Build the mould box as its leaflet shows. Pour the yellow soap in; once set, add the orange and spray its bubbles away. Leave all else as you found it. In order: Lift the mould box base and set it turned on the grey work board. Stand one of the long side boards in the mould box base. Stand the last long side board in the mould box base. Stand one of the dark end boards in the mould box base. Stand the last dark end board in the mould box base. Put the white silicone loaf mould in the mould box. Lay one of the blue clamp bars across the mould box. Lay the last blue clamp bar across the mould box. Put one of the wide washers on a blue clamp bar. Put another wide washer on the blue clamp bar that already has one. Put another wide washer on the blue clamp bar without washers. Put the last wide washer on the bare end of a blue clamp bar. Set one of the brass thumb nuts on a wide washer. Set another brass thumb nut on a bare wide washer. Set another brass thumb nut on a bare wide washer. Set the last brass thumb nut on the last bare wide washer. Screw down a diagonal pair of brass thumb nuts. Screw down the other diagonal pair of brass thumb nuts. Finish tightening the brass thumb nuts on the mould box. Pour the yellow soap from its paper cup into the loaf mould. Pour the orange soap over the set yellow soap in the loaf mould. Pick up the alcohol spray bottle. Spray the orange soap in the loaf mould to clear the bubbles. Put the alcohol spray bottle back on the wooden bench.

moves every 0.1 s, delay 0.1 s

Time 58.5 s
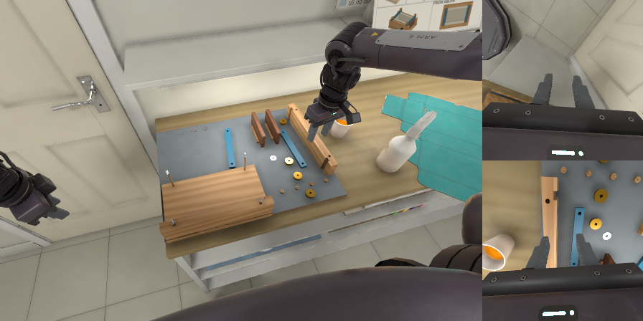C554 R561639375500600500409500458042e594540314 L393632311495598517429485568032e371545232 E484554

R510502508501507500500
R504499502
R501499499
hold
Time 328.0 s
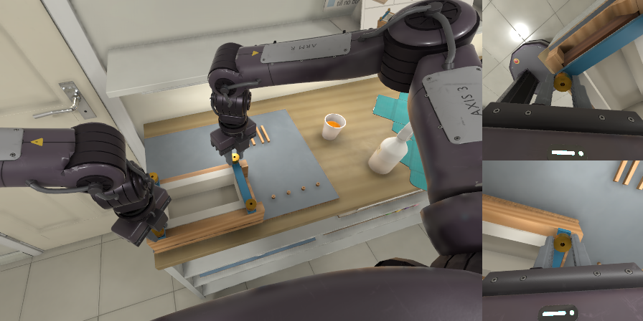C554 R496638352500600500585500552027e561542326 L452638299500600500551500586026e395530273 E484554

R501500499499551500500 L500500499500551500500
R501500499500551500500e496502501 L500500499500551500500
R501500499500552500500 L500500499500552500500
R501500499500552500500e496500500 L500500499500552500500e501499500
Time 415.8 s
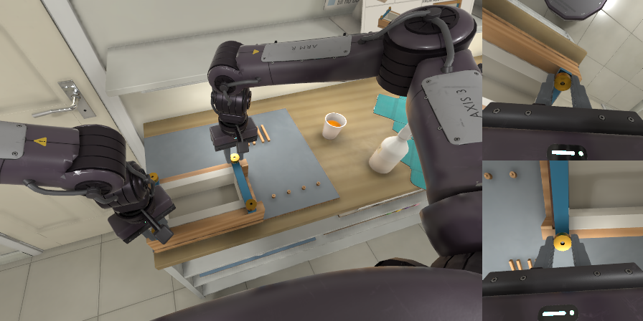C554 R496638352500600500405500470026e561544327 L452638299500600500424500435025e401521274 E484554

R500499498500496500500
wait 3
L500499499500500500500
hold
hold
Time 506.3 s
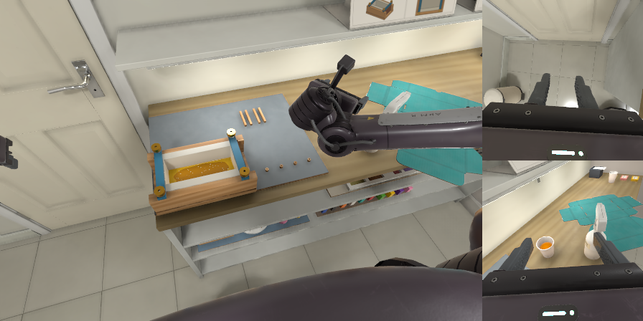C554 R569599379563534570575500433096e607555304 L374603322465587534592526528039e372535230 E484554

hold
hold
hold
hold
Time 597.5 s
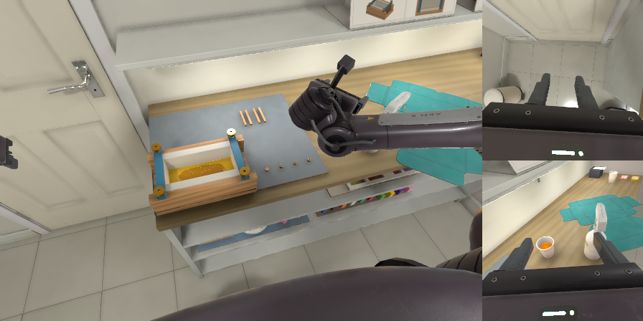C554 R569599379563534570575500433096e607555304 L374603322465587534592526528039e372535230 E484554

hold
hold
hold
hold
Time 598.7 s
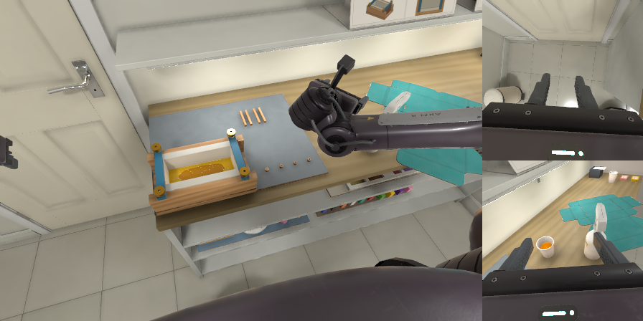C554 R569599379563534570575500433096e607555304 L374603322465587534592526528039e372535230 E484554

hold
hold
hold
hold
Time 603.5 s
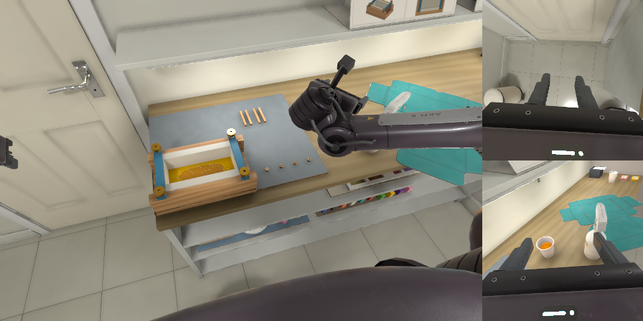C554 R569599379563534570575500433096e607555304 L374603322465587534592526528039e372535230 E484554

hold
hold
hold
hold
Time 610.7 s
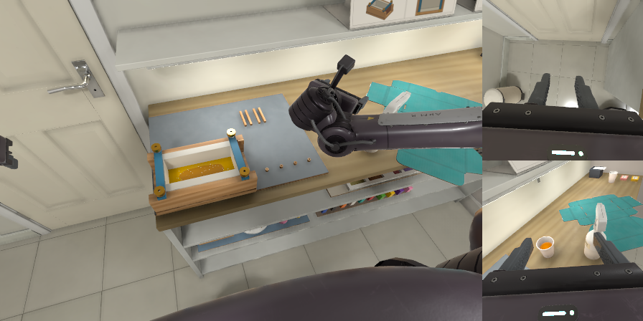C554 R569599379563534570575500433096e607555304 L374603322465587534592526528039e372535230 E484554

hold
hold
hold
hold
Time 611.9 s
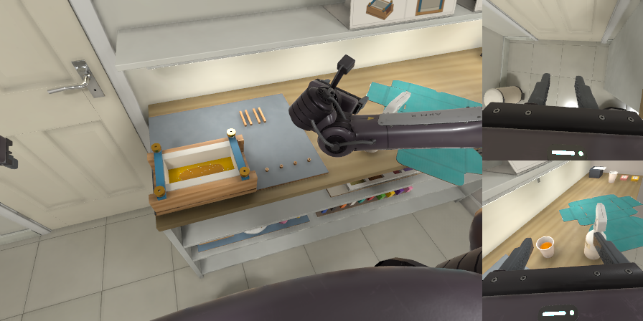C554 R569599379563534570575500433096e607555304 L374603322465587534592526528039e372535230 E484554

hold
hold
hold
hold
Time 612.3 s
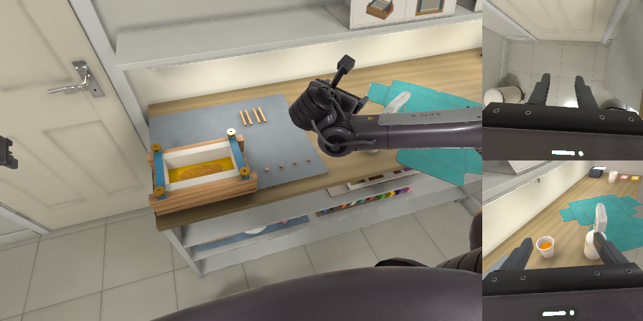C554 R569599379563534570575500433096e607555304 L374603322465587534592526528039e372535230 E484554

hold
hold
hold
hold
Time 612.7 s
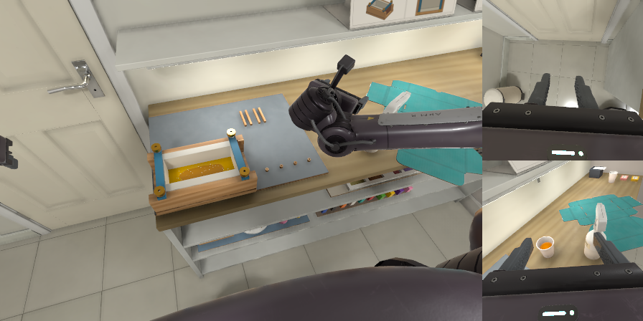C554 R569599379563534570575500433096e607555304 L374603322465587534592526528039e372535230 E484554

hold
hold
hold
hold
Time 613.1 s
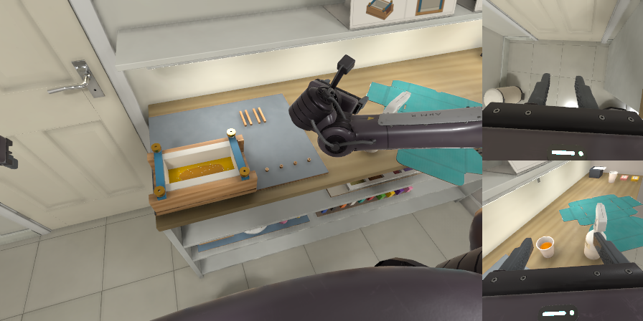C554 R569599379563534570575500433096e607555304 L374603322465587534592526528039e372535230 E484554

hold
hold
hold
hold
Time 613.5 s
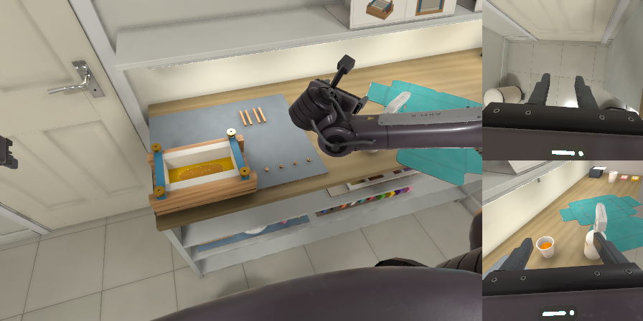C554 R569599379563534570575500433096e607555304 L374603322465587534592526528039e372535230 E484554

hold
hold
hold
hold
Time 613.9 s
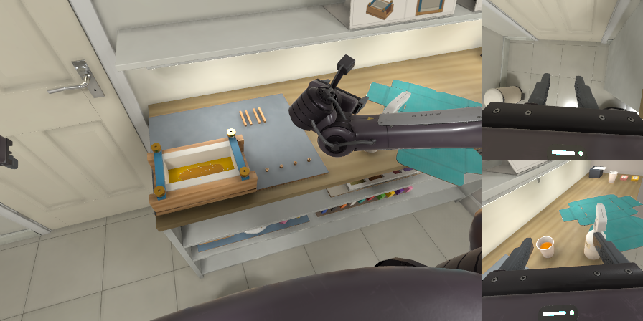C554 R569599379563534570575500433096e607555304 L374603322465587534592526528039e372535230 E484554

hold
hold
hold
hold
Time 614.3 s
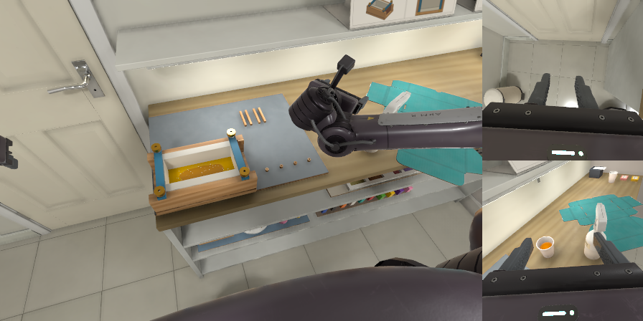C554 R569599379563534570575500433096e607555304 L374603322465587534592526528039e372535230 E484554

hold
hold
hold
hold
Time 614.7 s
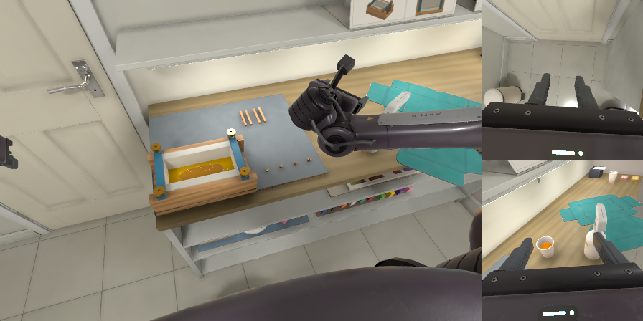C554 R569599379563534570575500433096e607555304 L374603322465587534592526528039e372535230 E484554

hold
hold
hold
hold
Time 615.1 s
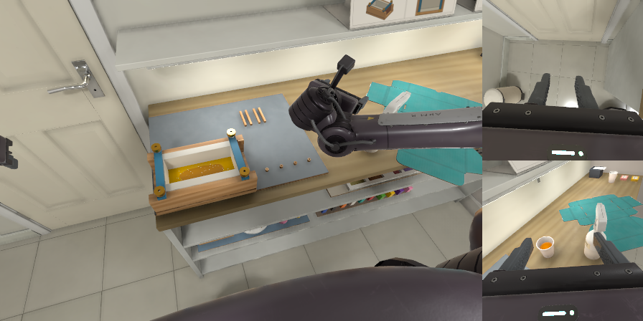C554 R569599379563534570575500433096e607555304 L374603322465587534592526528039e372535230 E484554

hold
hold
hold
hold
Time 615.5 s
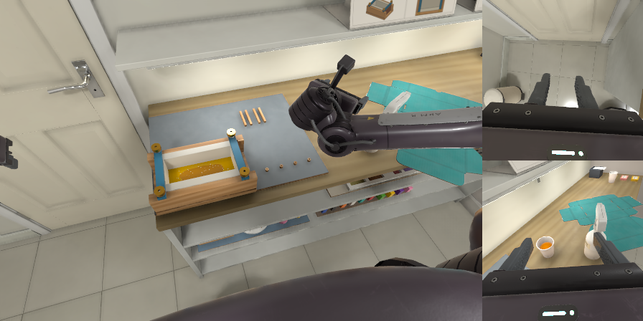C554 R569599379563534570575500433096e607555304 L374603322465587534592526528039e372535230 E484554

hold
hold
hold
hold
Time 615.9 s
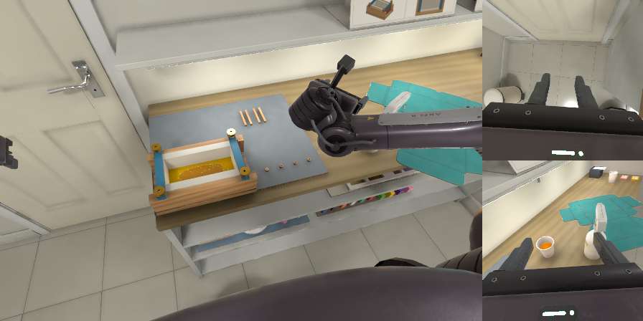C554 R569599379563534570575500433096e607555304 L374603322465587534592526528039e372535230 E484554

hold
hold
hold
hold
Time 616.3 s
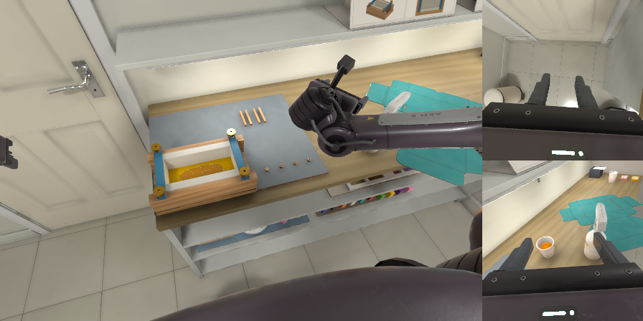C554 R569599379563534570575500433096e607555304 L374603322465587534592526528039e372535230 E484554

hold
hold
hold
hold
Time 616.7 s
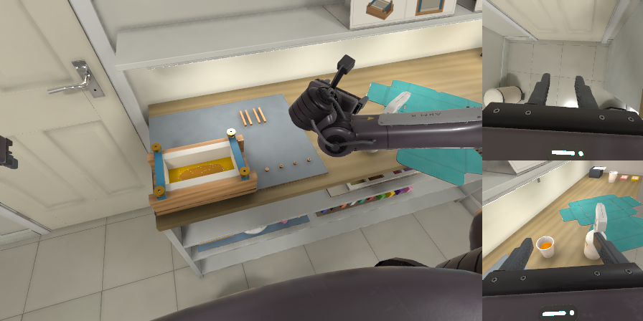C554 R569599379563534570575500433096e607555304 L374603322465587534592526528039e372535230 E484554

hold
hold
hold
hold
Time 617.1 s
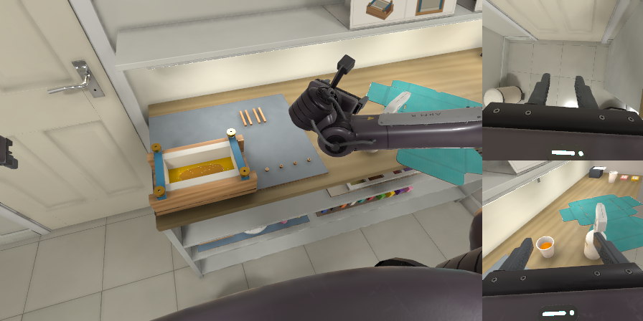C554 R569599379563534570575500433096e607555304 L374603322465587534592526528039e372535230 E484554

hold
hold
hold
hold
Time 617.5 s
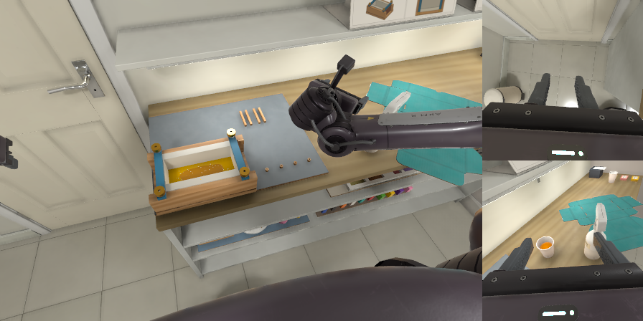C554 R569599379563534570575500433096e607555304 L374603322465587534592526528039e372535230 E484554

hold
hold
hold
hold
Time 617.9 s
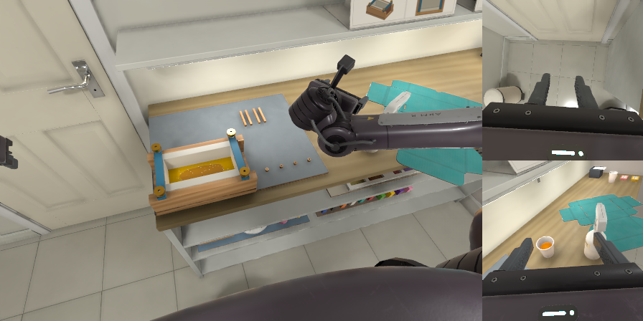C554 R569599379563534570575500433096e607555304 L374603322465587534592526528039e372535230 E484554

hold
hold
hold
hold
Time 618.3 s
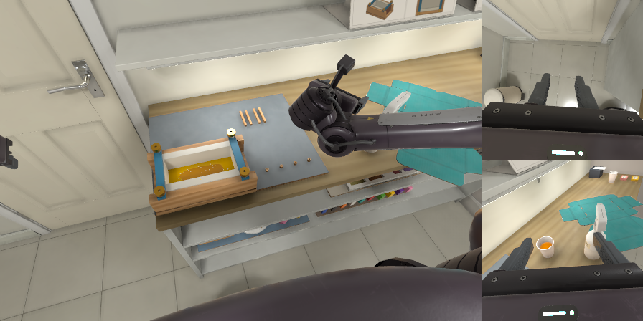C554 R569599379563534570575500433096e607555304 L374603322465587534592526528039e372535230 E484554

hold
hold
hold
hold
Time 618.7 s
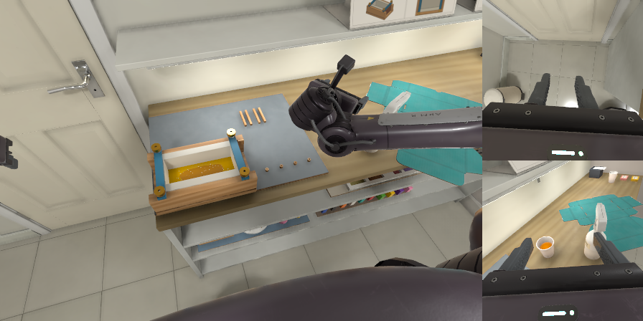C554 R569599379563534570575500433096e607555304 L374603322465587534592526528039e372535230 E484554

hold
hold
hold
hold
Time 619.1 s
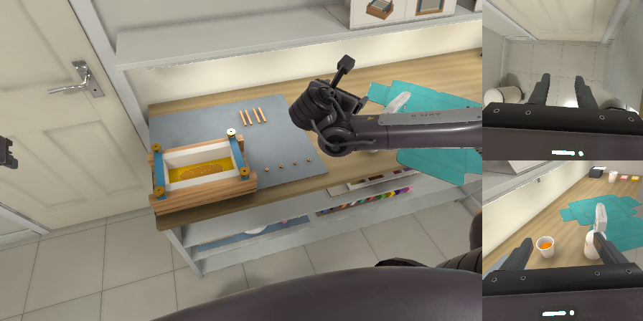C554 R569599379563534570575500433096e607555304 L374603322465587534592526528039e372535230 E484554

hold
hold
hold
hold
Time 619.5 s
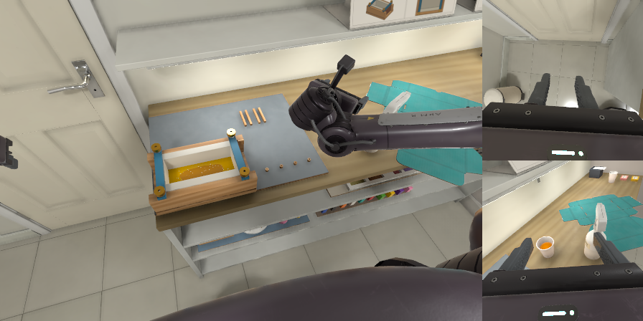C554 R569599379563534570575500433096e607555304 L374603322465587534592526528039e372535230 E484554

hold
hold
hold
hold
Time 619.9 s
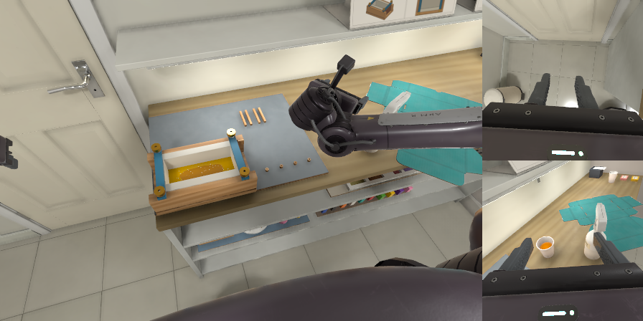C554 R569599379563534570575500433096e607555304 L374603322465587534592526528039e372535230 E484554

hold
hold
hold
hold
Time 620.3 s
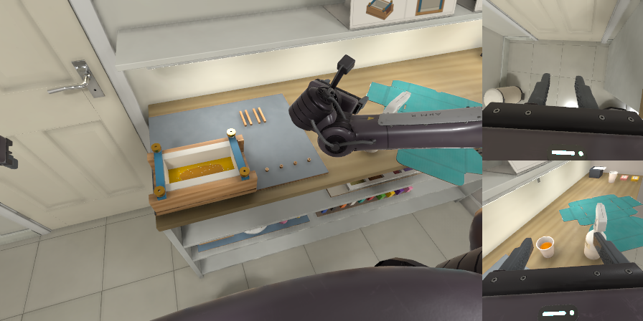C554 R569599379563534570575500433096e607555304 L374603322465587534592526528039e372535230 E484554

hold
hold
hold
hold
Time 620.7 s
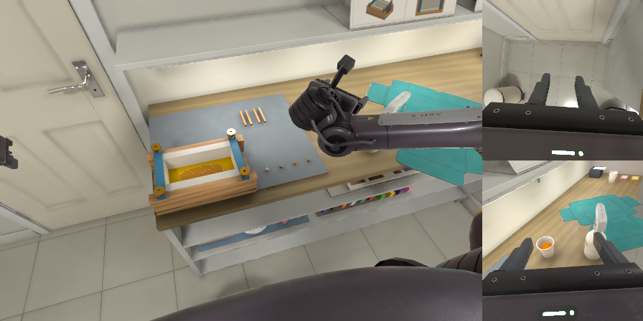C554 R569599379563534570575500433096e607555304 L374603322465587534592526528039e372535230 E484554

hold
hold
hold
hold
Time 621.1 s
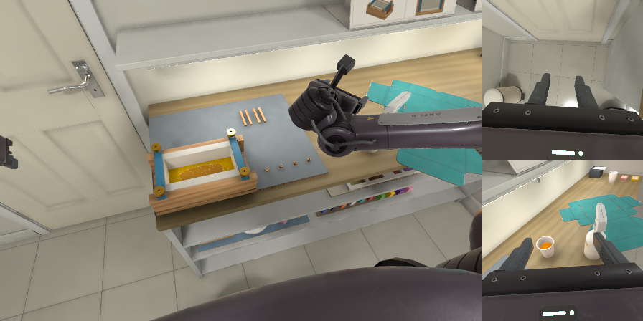C554 R569599379563534570575500433096e607555304 L374603322465587534592526528039e372535230 E484554

hold
hold
hold
hold
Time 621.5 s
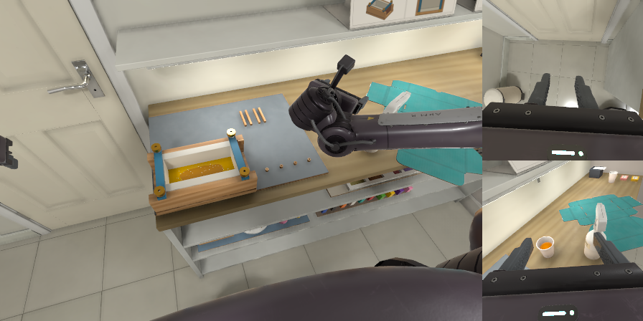C554 R569599379563534570575500433096e607555304 L374603322465587534592526528039e372535230 E484554

hold
hold
hold
hold
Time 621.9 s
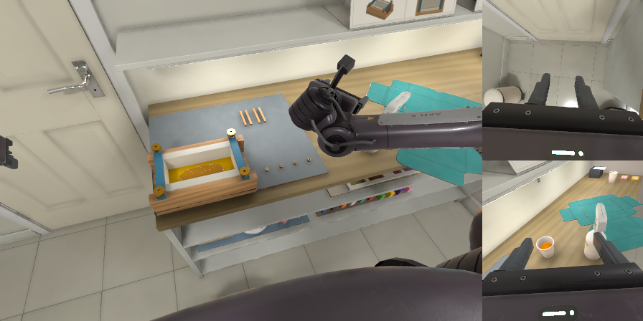C554 R569599379563534570575500433096e607555304 L374603322465587534592526528039e372535230 E484554

hold
hold
hold
hold
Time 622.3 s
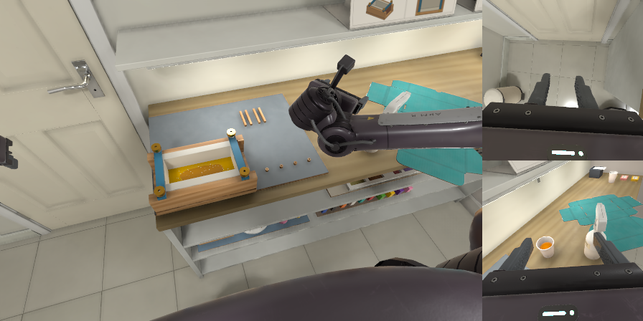C554 R569599379563534570575500433096e607555304 L374603322465587534592526528039e372535230 E484554

hold
hold
hold
hold
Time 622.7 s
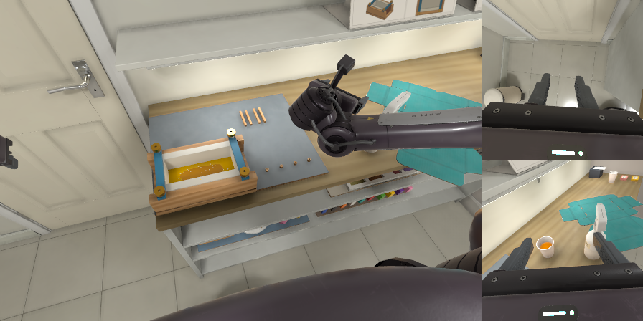C554 R569599379563534570575500433096e607555304 L374603322465587534592526528039e372535230 E484554

hold
hold
hold
hold
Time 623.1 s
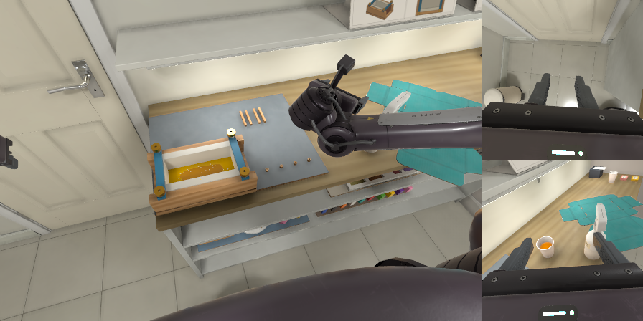C554 R569599379563534570575500433096e607555304 L374603322465587534592526528039e372535230 E484554

hold
hold
hold
hold
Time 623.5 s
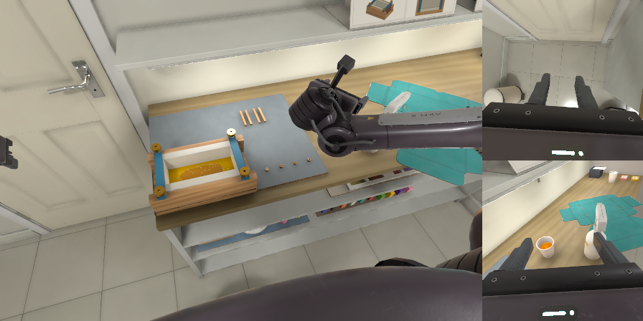C554 R569599379563534570575500433096e607555304 L374603322465587534592526528039e372535230 E484554

hold
hold
hold
hold
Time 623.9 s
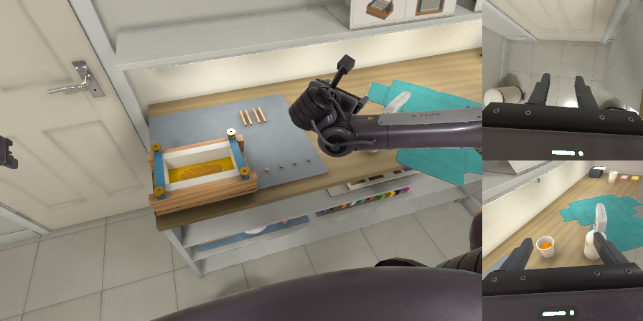C554 R569599379563534570575500433096e607555304 L374603322465587534592526528039e372535230 E484554

hold
hold
hold
hold
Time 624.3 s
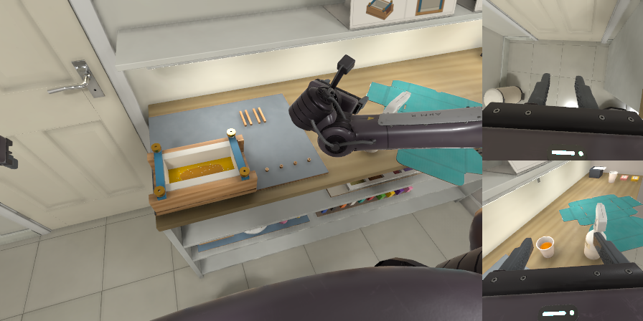C554 R569599379563534570575500433096e607555304 L374603322465587534592526528039e372535230 E484554

hold
hold
hold
hold
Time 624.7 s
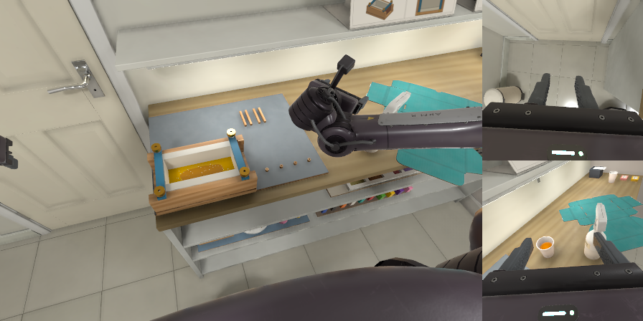C554 R569599379563534570575500433096e607555304 L374603322465587534592526528039e372535230 E484554

hold
hold
hold
hold
